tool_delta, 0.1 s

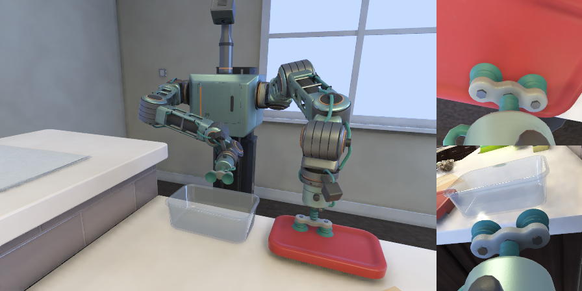R 6 282 690, -21 12 -97, -98 0 21, 40. L 197 308 481, -1 100 -2, -93 0 36, 0. Camera 331, 0 26 97, 100 -1 0

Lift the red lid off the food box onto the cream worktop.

R500500500 L500500501500500500540
